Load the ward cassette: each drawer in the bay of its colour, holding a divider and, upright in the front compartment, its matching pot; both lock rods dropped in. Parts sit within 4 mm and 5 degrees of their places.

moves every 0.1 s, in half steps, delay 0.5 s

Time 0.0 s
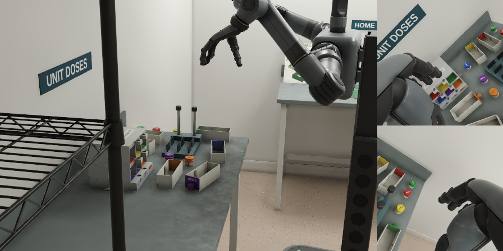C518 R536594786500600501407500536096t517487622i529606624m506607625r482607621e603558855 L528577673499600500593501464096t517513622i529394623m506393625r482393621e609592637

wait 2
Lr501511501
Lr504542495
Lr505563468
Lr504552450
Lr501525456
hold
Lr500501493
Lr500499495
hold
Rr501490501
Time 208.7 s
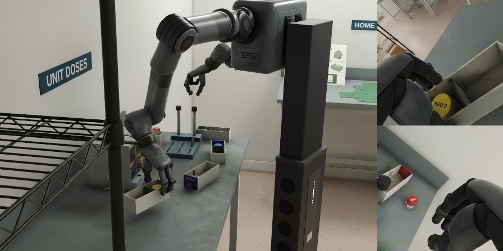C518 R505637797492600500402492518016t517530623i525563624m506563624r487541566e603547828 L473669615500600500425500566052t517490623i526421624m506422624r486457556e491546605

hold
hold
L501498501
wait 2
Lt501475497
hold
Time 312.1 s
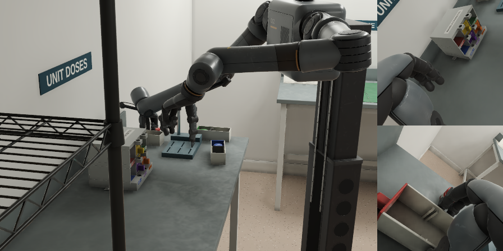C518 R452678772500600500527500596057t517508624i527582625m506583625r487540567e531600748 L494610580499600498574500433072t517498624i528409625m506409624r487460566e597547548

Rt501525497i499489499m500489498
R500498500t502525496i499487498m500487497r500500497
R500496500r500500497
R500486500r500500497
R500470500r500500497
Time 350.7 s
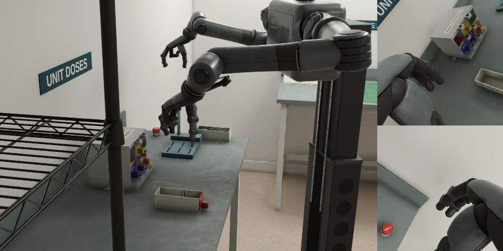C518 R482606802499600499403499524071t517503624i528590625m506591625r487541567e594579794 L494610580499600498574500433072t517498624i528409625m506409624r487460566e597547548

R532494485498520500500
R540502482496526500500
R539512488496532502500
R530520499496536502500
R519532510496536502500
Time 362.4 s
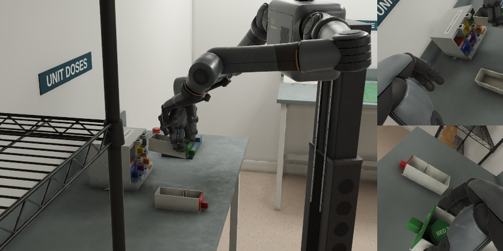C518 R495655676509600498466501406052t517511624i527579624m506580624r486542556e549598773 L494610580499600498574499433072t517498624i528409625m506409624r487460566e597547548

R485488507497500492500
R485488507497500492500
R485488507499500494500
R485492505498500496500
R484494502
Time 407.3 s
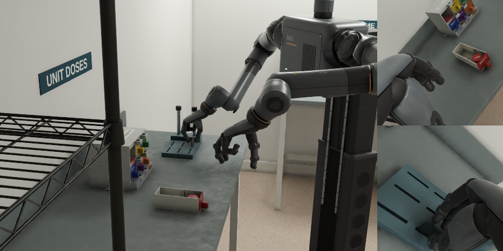C518 R503676750501600500402501521015t517531624i525563625m506562625r487540567e583583800 L534624566499600498586500450072t517498624i528409625m506409624r487460566e641561556

R493474502t501507497i500497498m500497497r500500498
R480458502t502511496i500495497m500495497r500500497
R462450501t502513495i500498497r500500497
R451452491i500499498m500496498r500500497e461474502
R447458475r500500497e451488495
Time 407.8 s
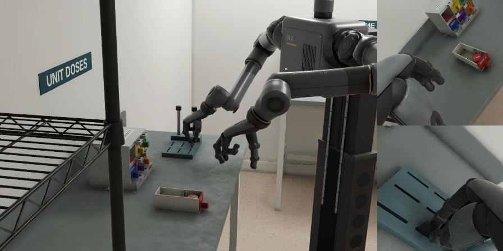C518 R503676749500600500402500521000t517537624i524554626m506554626r487540567e583583800 L534624566499600498586500450072t517498624i528409625m506409624r487460566e641561556

R451464451t501510497i500495498r500500497e447510488
R460474422e443540476
R473484401t501509497i499493497r500500497e444564465
R486492391e449576457
R503496390e456578448
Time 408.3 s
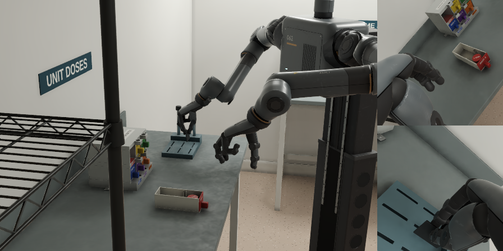C518 R496666749501600500402501521000t517539623i524554625m506553625r487540563e577577801 L534624566499600498586500450072t517498624i528409625m506409624r487460566e641561556

R515498387500500500500i500494498r500501498e462578442
R526500391e466574437
R536500392e470568436
R541500396r500501499e475562433
R545500399e477556428
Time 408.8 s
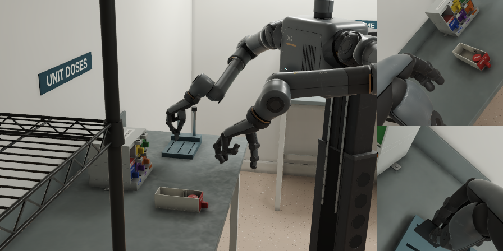C518 R486660728501600500402501521000t517539623i524555625m506553624r487540559e563588794 L534624566500600498586500450072t517498624i528409625m506409624r487460566e641561556

R536500398e475552419
R524500392e471548407
R508500389e467538397
R498500388e466528395
R496500387500502500500e467518393
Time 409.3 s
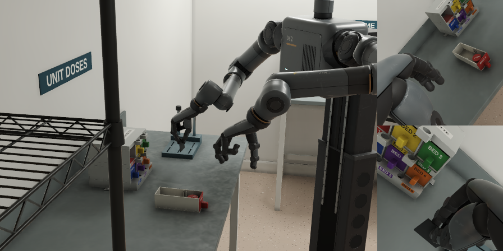C518 R494660699500600501402500521000t517539623i524555625m506553624r487542557e554607777 L534624566500600498586500450072t517498624i528409625m506409624r487460566e641561556

R495500389
R493500389
R495500389
R496498387
R495498389e489478396
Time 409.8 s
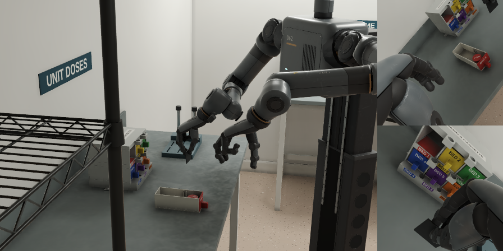C518 R499659670500600501402500521000t517539623i524555625m506553624r487542557e546619752 L534624566499600498586500450072t517498624i528409625m506409624r487460566e641561556

R494500400e492472405
R494502412e499472416
R497510436
R498520466
R497520489
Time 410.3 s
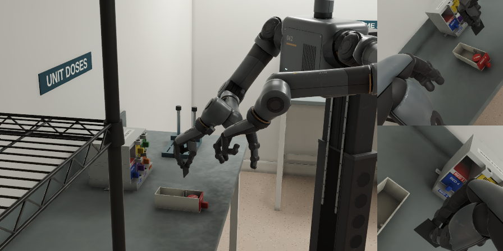C518 R497660640500600501402500522000t517539623i524555625m506553624r487542557e540619722 L534624566500600498586500450072t517498624i528409625m506409624r487460566e641561556

hold
R499502502
hold
hold
hold
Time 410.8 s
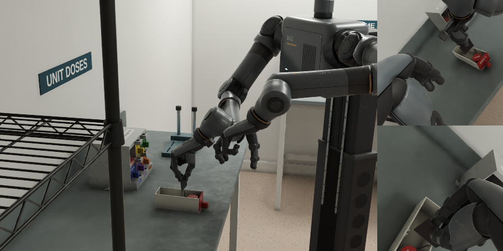C518 R496662619500600501402500522000t517539623i524555625m506553624r486542557e540613702 L534624566499600498586500450072t517498624i528409625m506409624r487460566e641561556

R500500500500498500500
R500500500499494502500
R500502500501494503500
R501502503501494503500
R502502501499492504500
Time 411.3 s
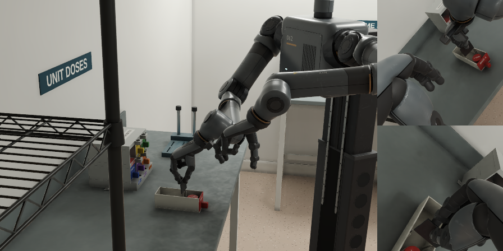C518 R496663619500600501402500522000t517539623i524555625m506553624r487542557e540613702 L534624566499600498586500450072t517498624i528409625m506409624r487460566e641561556

R500502500499492504500
R500502500499494502500
R500502500501494503500
R500508500
R500512500500498500500
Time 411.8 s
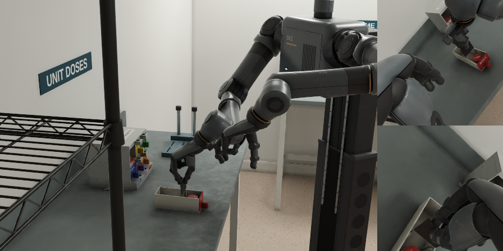C518 R496663619498600501402498518000t517539623i524555625m506553624r486542557e540613703 L534624566499600498586500450072t517498624i528409625m506409624r487460566e641561556

R500516500
R499518502
R500522500
R500526500
R500530500
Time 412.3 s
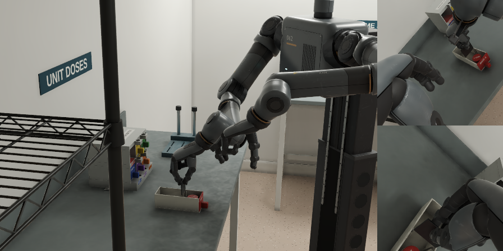C518 R496664619496600501401496512000t517539623i524555625m506553624r487542557e540614705 L534624566499600498586500450072t517498624i528409625m506409624r487460566e641561556

R502530501
R502518501t500509497r500501500
hold
hold
Rt500507498i500496499m500497499
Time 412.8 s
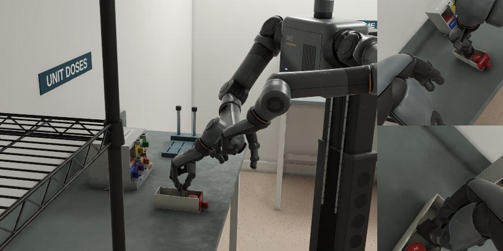C518 R495670619496600501401496512000t517539623i524555625m506553624r487542557e541615705 L534624566499600498586500450072t517498624i528409625m506409624r487460566e641561556

R499498502t500502499i500499499m500499499
Rt500499500i500501500m500501500
R500496500t500499500i500501500m500501500
R500496500t500498500i500502500m500502500
R500494500t500498500i500502500m500503500
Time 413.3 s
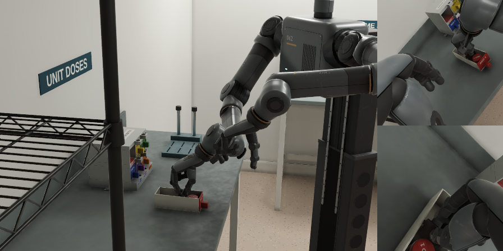C518 R496674619496600501401496511000t517539623i524555625m506553624r486543557e542615704 L534624566499600498586500450072t517498624i528409625m506409624r487460566e641561556

R500484500t500494500i501506500m500507500r500499501
R500474500500498500500t500489500i501510500m500511500r500499505e487494507
R500478500502492501500t500485500i501515500m500515500
R500486500502486501500t500482500i502517500m500517500r500499505
R502492501504480499500t500481500i502518500m500518500r500499505
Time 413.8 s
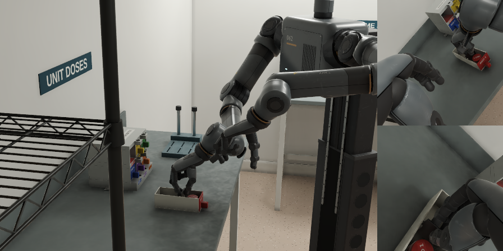C518 R496673619496600501401496511003t517537623i524557625m506555625r486543557e542615704 L534624566499600498586500450072t517498624i528409625m506409624r487460566e641561556

R504492499504472499500t500481500i502517500m500518500r500499504
R504492499504468499500i501513500m500513500r500499503
R507494498506466500500r500499502
R509496499506464500500m500503500
R509496497506464500500
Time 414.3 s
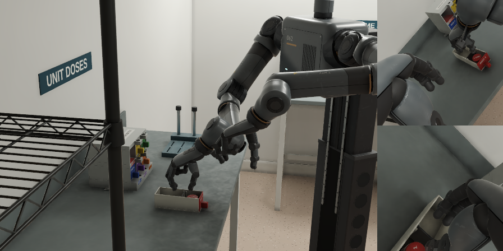C518 R496669619496600502400496504040t517519624i526575625m506575625r487542562e540614706 L534624566499600498586500450072t517498624i528409625m506409624r487460566e641561556

R509498499506464500500
R509498499506464502500e479488521
R511498497506466502500
R511498497506466502500
R511498499506464502500
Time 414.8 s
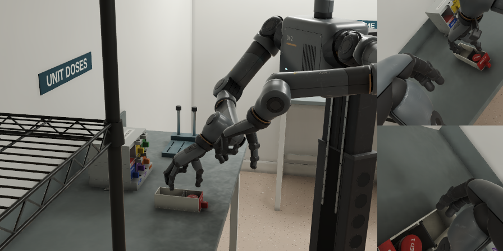C518 R497667619495600506404496473071t516503624i528591625m506591625r487540567e536614712 L534624566499600498586500450072t517498624i528409625m506409624r487460566e641561556

R509498499506464502500
R509500497505466504500
R511502499505466504500
R513502500505466504500
R511500499505464504500e481480515
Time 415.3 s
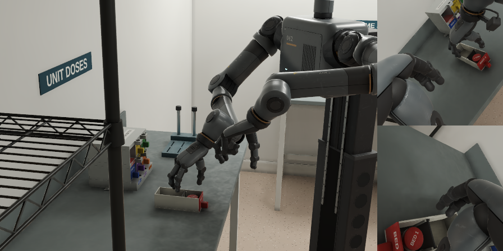C518 R500667618490599510418497443072t516503624i528591625m506591625r487540567e532611718 L534624566499600498586500450072t517498624i528409625m506409624r487460566e641561556

R511500497503464503500e479478512
R509500499503466503500
R509504499503466505500
R509504499503468505500
R508506501503472505500
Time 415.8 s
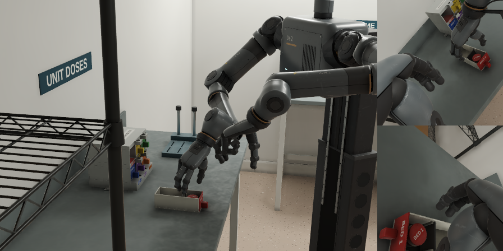C518 R503667618483598511440499420072t516503624i528591625m506591625r487540567e528608722 L534624566499600498586500450072t517498624i528409625m506409624r487460566e641561556

R504506499503478503500
R502510501501484503500
R500514500500492500500
R499512502
hold
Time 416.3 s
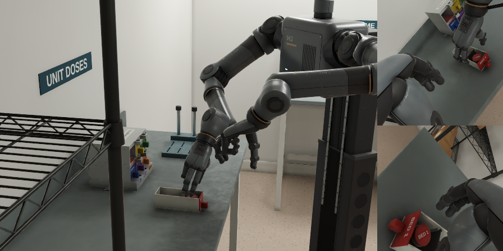C518 R505668617476597507468499405072t516503624i528591625m506591625r487540567e524603725 L534624566499600498586500450072t517498624i528409625m506409624r487460566e641561556

R502500501
hold
hold
R500500500
R500508500
